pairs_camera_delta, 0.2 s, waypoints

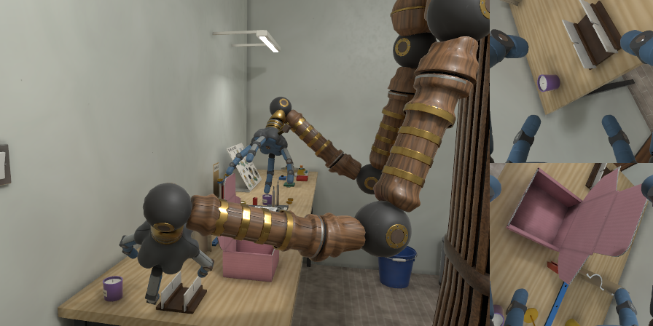R 48 39 1290, -30 86 -42, -91 -11 40, 195, tips 0 -110 179, 109 0 179, 0 109 179, -109 0 179. L -181 228 883, -18 54 82, 96 27 3, 143, tips 0 85 179, 77 0 179, 0 -77 179, -77 0 179. Base. Camera 514, 0 -99 -14

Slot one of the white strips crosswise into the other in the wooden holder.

R: position x=+0 y=+0 z=+0 rotation rx=-0.1 ry=+0.0 rz=+0.0 index index_x=+0 index_y=+0 index_z=+0 | L: position x=-14 y=+13 z=+17 rotation rx=-3.8 ry=+10.3 rz=+5.3 grip=-18 thumb thumb_x=+0 thumb_y=-9 thumb_z=+0 index index_x=-12 index_y=+0 index_z=+0 middle middle_x=+0 middle_y=+12 middle_z=+0 ring ring_x=+12 ring_y=+0 ring_z=+0 | base forward=+0 left=+0 turn_left=+0.0
